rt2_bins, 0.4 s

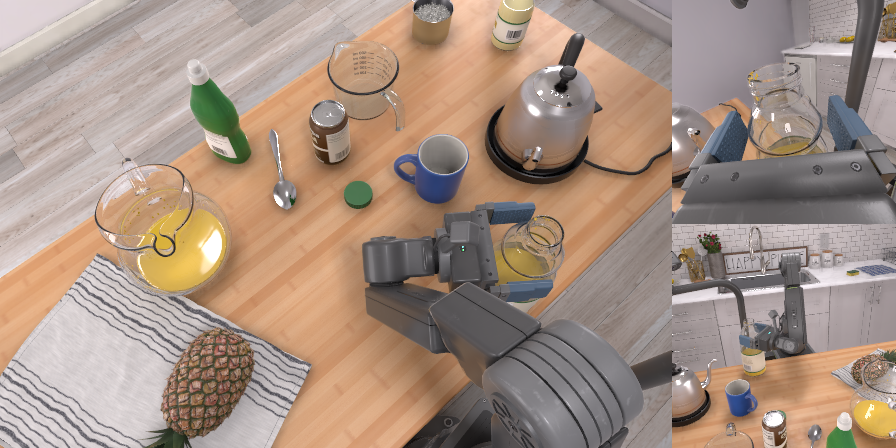R 171 -222 177, -70 -71 6, -71 71 2, 94. Camera 146 100 762, 35 -28 -89, -72 -69 -7

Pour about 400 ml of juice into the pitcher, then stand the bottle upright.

0 126 128 123 135 116 128 0
